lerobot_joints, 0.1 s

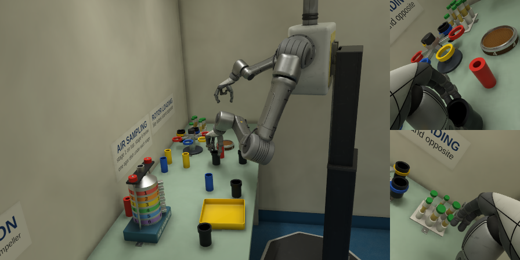R joints 31 72 -53 118 36 -52 56, 599 -351 1052, -1 0 -100, 99 15 -1, 64, tips 12 11 134, 26 91 136, 7 91 136, -11 43 71. L joints 12 30 -53 114 8 -63 32, 486 90 899, 0 1 -100, -85 53 0, 43, tips 14 -20 134, 25 -79 135, 7 -80 135, -11 -43 68. Torso joints 925. Base. Camera -153 1537 1589, 43 -84 -33, -90 -44 -8
{"right_j1.pos": 30.8, "right_j2.pos": 72.0, "right_j3.pos": -53.3, "right_j4.pos": 117.9, "right_j5.pos": 36.1, "right_j6.pos": -52.0, "right_j7.pos": 56.3, "right_grip.pos": 61, "right_thumb_x.pos": 12.1, "right_thumb_y.pos": 10.9, "right_thumb_z.pos": 134.0, "right_index_x.pos": 25.9, "right_index_y.pos": 90.8, "right_index_z.pos": 135.7, "right_middle_x.pos": 6.8, "right_middle_y.pos": 90.8, "right_middle_z.pos": 135.5, "right_ring_x.pos": -10.7, "right_ring_y.pos": 43.4, "right_ring_z.pos": 71.4, "left_j1.pos": 11.5, "left_j2.pos": 30.4, "left_j3.pos": -52.6, "left_j4.pos": 114.3, "left_j5.pos": 8.0, "left_j6.pos": -63.0, "left_j7.pos": 32.0, "left_grip.pos": 41, "left_thumb_x.pos": 13.6, "left_thumb_y.pos": -20.4, "left_thumb_z.pos": 133.7, "left_index_x.pos": 25.3, "left_index_y.pos": -79.1, "left_index_z.pos": 135.0, "left_middle_x.pos": 6.8, "left_middle_y.pos": -79.9, "left_middle_z.pos": 134.9, "left_ring_x.pos": -10.7, "left_ring_y.pos": -43.4, "left_ring_z.pos": 67.6, "t1.pos": 924.7, "forward.pos": 0.0, "left.pos": 0.0, "turn_left.pos": 0.0}

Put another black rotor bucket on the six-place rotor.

{"right_j1.pos": 30.7, "right_j2.pos": 71.9, "right_j3.pos": -53.4, "right_j4.pos": 117.8, "right_j5.pos": 36.1, "right_j6.pos": -52.0, "right_j7.pos": 56.3, "right_grip.pos": 61, "right_thumb_x.pos": 12.3, "right_thumb_y.pos": 11.3, "right_thumb_z.pos": 134.0, "right_index_x.pos": 25.9, "right_index_y.pos": 90.4, "right_index_z.pos": 135.7, "right_middle_x.pos": 6.8, "right_middle_y.pos": 90.9, "right_middle_z.pos": 135.6, "right_ring_x.pos": -10.9, "right_ring_y.pos": 43.4, "right_ring_z.pos": 70.6, "left_j1.pos": 15.0, "left_j2.pos": 32.6, "left_j3.pos": -52.6, "left_j4.pos": 118.5, "left_j5.pos": 13.6, "left_j6.pos": -65.9, "left_j7.pos": 29.6, "left_grip.pos": 27, "left_thumb_x.pos": 14.6, "left_thumb_y.pos": -38.8, "left_thumb_z.pos": 130.7, "left_index_x.pos": 24.3, "left_index_y.pos": -69.2, "left_index_z.pos": 134.3, "left_middle_x.pos": 6.8, "left_middle_y.pos": -70.0, "left_middle_z.pos": 133.0, "left_ring_x.pos": -10.7, "left_ring_y.pos": -43.4, "left_ring_z.pos": 65.4, "t1.pos": 924.9, "forward.pos": 0.0, "left.pos": 0.0, "turn_left.pos": 0.0}
